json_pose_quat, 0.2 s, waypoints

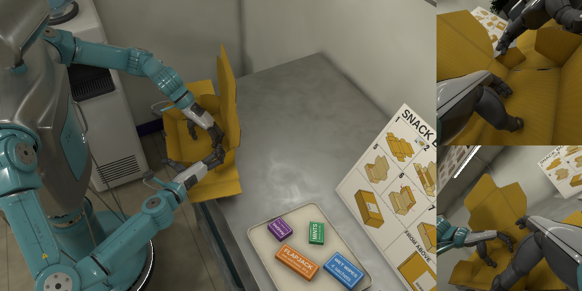R 494 -112 927, -1 98 -18, 100 3 9, 96, tips 15 -37 107, 21 130 107, 3 130 108. L 536 -18 867, 1 0 -100, -83 56 -1, 57, tips 12 -8 124, 21 -79 125, 4 -81 125. Base. Camera 546 -907 1788, 2 68 -73, 99 -12 -8
{"right": {"position": [0.494, -0.112, 0.927], "rotation": [0.435, -0.512, -0.571, -0.472], "gripper": 0.096, "thumb": [0.015, -0.037, 0.107], "index": [0.021, 0.130, 0.107], "middle": [0.003, 0.130, 0.108]}, "left": {"position": [0.536, -0.018, 0.867], "rotation": [0.005, -0.469, 0.883, -0.005], "gripper": 0.057, "thumb": [0.012, -0.008, 0.124], "index": [0.021, -0.079, 0.125], "middle": [0.004, -0.081, 0.125]}, "base": [0.000, 0.000, 0.000]}

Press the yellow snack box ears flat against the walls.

{"right": {"position": [0.503, -0.113, 0.914], "rotation": [0.403, -0.486, -0.590, -0.503], "thumb": [0.015, -0.037, 0.106], "index": [0.022, 0.131, 0.107], "middle": [-0.001, 0.128, 0.109]}, "left": {"position": [0.536, -0.017, 0.852], "rotation": [0.004, -0.470, 0.883, -0.003], "gripper": 0.054, "thumb": [0.015, -0.013, 0.124], "index": [0.021, -0.080, 0.125], "middle": [0.004, -0.082, 0.126]}}
